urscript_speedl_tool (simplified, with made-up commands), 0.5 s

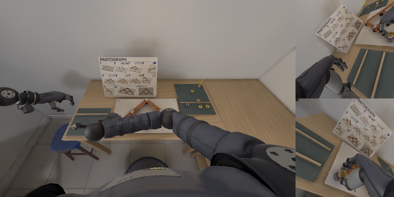R -205 568 234, -1 100 0, 10 0 100, 19, tips 14 30 124, 24 63 125, 6 64 125, -10 43 56, -22 42 51. L -474 489 311, 0 100 0, -56 0 -83, 41, tips 15 -19 124, 24 -75 125, 6 -75 125, -10 -40 65, -21 -39 59. Base. Head -9 53. Camera 640, 0 80 61, 100 0 0

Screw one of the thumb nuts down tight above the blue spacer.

right: speedl(in_tool([0.001, 0.001, -0.001, -0.01, 0.00, 0.51]), a=5)
right: rq_move(182)
right: set_thumb([0.002, -0.010, 0.000])
right: set_index([0.001, 0.009, 0.001])
right: set_middle([0.000, 0.009, 0.001])
right: set_ring([0.000, 0.000, 0.000])
right: set_little([0.000, 0.000, 0.000])
left: speedl(in_tool([-0.001, 0.000, -0.001, 0.00, 0.00, 0.00]), a=5)
left: rq_move(145)
left: set_thumb([0.000, 0.000, 0.000])
left: set_index([0.000, 0.000, 0.000])
left: set_middle([0.000, 0.000, 0.000])
left: set_ring([0.000, 0.000, 0.000])
left: set_little([0.000, 0.000, 0.000])
set_base([0.000, 0.000, 0.000])
set_head([0.00, 0.00])
